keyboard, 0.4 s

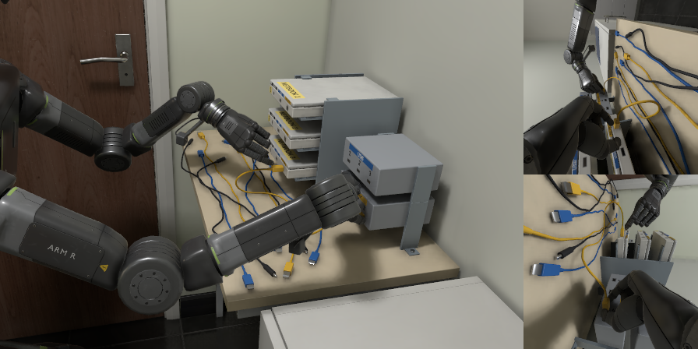R 213 498 812, 69 62 37, -40 -10 91, 6, tips 17 32 124, 16 61 126, 7 45 62, -10 43 56, -22 42 51. L 32 481 1021, 77 61 19, -30 8 95, 12, tips 15 -28 125, 15 -67 126, 6 -43 74, -10 -40 66, -21 -40 59. Base. Camera 576, 2 46 89, 100 -4 0

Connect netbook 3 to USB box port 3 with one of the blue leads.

R> a28 r24 s11 e5 z6 thumb -2 -2 0 index -1 3 -1 middle 0 -1 7 ring 0 -2 8 little 1 -2 5 L> a23 r3 w51 q14 thumb 0 1 0
